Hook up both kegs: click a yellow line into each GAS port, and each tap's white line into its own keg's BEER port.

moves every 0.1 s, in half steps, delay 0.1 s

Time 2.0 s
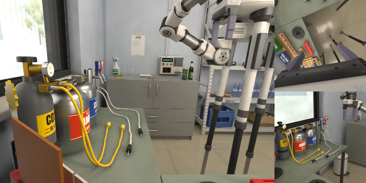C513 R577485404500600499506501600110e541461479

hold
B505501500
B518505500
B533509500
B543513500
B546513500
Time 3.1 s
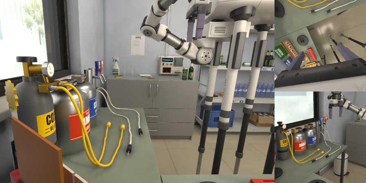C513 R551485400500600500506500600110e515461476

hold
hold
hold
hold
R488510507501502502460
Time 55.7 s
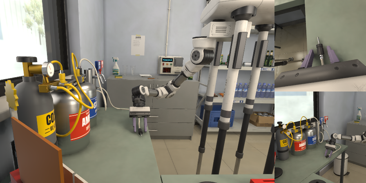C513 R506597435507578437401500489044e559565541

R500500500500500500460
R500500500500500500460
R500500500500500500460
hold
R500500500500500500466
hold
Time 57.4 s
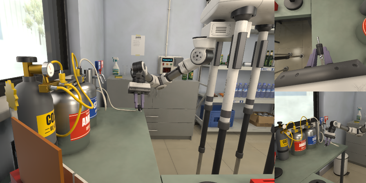C513 R503561435504583444403490478021e541550543

R463380490520474531500e414388472
R456384489521470532500e424384466
R449390487523468533500e435380461
R443400485523470533500e448386455
R440406482523470533500e460396454
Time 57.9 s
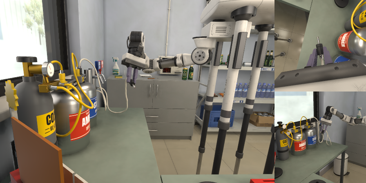C513 R492530432491592462419471449021e518518535

R436414482522468536500e472404456
R434422483522468536500e481412460
R432430484524470535500
R429434483524470535500
R428440481524470535500
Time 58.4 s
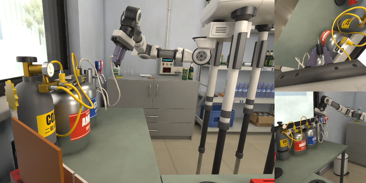C513 R474508427470592477449464422021e511493522

R428446479524470535500
R428452479524468535500e501452471
R428458479524468535500e502458475
R428464479522468536500e502466475
R427472477522468536500
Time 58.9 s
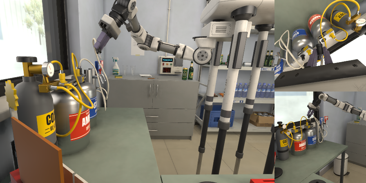C513 R455494421447583484486473405021e510478512

R428480479524468535500
R429488477524470535500
R429500477521470534500
R429518477520472531500e496510491
R437552480512482519500e493524488
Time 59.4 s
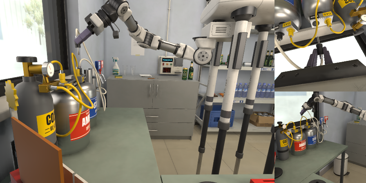C513 R435491415427566482520495402021e510476507

R451580482e488540483
R474588490e490548498
R495576498e493538505
R505556502
R507536501
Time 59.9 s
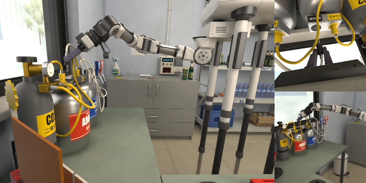C513 R426508412425563481525500403021e508484505

R504518500
hold
R500500500
hold
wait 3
R498504501
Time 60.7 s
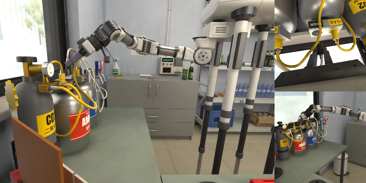C513 R427513412425563481525500403021e507487506

R497508499502498499500
R497512499
R500514500
R500514500
R500514500
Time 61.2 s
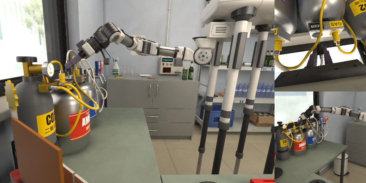C513 R427515412425563480526501403021e507488506

R500516500
R500516500
hold
R500502500
hold
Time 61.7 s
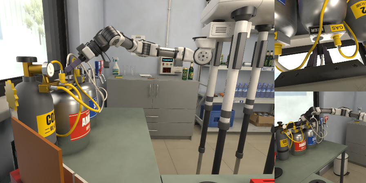C513 R427518412425563481526500403021e507490506

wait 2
R500510500
R498520501501500497500
R497526499502500495500e499500492
R497532499e498504494
R497534499502500495500
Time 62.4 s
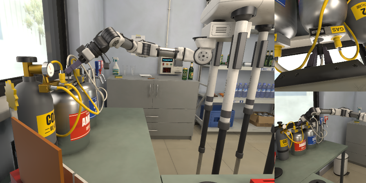C513 R427520412426564481526501403021e507491505

R497542499
R497548499503500492500
R497550499
R497544499
hold
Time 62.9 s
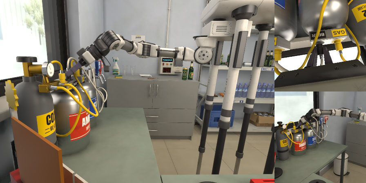C513 R427523412425563480526500403021e507493506

hold
R497540499
R497542499
R495542498
R495540498
R497528499503500492500
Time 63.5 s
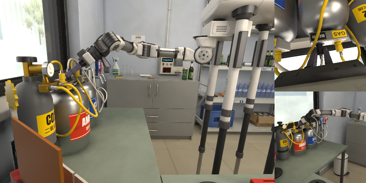C513 R427524412425563480526500403021e507493506

R499516498502500495500
R500506500502500499500
R500496500501500502500e501492502
R500494500e500488500
hold
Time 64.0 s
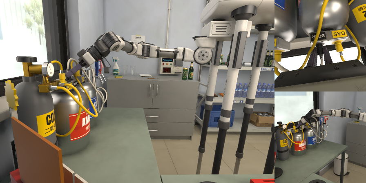C513 R427524412425563480525500403021e507493506

hold
hold
R500496500500500500500
R500500500500500500524
hold
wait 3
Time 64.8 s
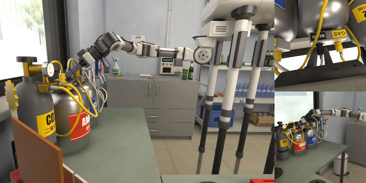C513 R427524412425563480525500403021e507492506

hold
hold
hold
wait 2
R515494504
R532488508
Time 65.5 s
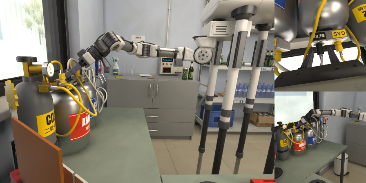C513 R427524412425563480525500403044e507492506

R549478512
R563470514501500497540e508474527
R573460518503500492540e510464528
R580454519503500488540e511466530
R583448521503500486540e510466524
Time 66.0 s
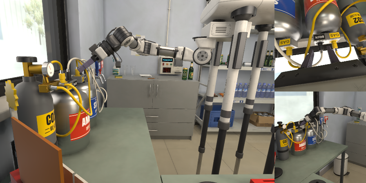C513 R441517416426565481526501403050e509487513

R581446521503502486540e511462521
R573450518503500488531e511464515
R563456514502500490500e510470513
R548464510501500493500e508476508
R534474507
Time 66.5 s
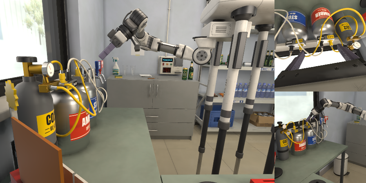C513 R462503421433572482526500403110e512478519

R518486505501500497500
R505496502
hold
hold
hold
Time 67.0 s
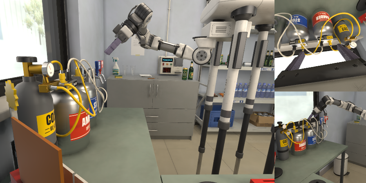C513 R466499422435574483526500403110e513476520

hold
hold
hold
hold
hold
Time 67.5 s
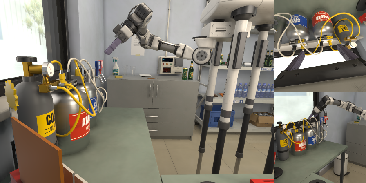C513 R466499422435574483526500403110e512476520

hold
hold
hold
hold
hold
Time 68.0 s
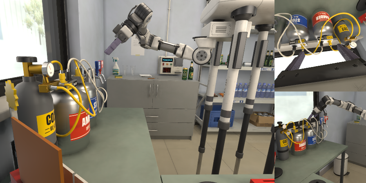C513 R466499422435574483526500403110e512476520

done
